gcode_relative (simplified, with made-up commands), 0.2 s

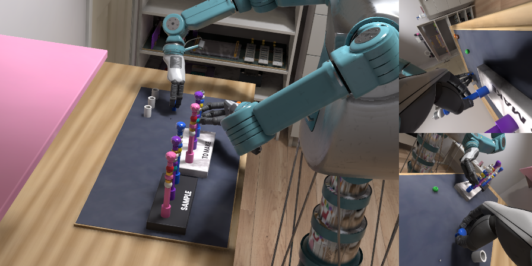R 504 -276 40, 0 0 -100, -17 99 0, 17, tips 15 29 125, 21 62 126, 4 61 126. L 414 -104 84, 93 0 -38, 0 100 0, 5, tips 14 -38 124, 19 -58 125, 3 -57 125. Base. Camera 305 1497 939, 6 -87 -49, -99 -12 10

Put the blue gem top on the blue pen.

T1 G91 G1 X-0.1 Y0.0 Z1.1 A0.0 B0.0 C0.0 S2.5
T1 M100 (thumb) 0.8 0.4 -1.1
T2 G91 G1 X0.0 Y0.0 Z0.0 A0.0 B0.0 C0.0 S0.0
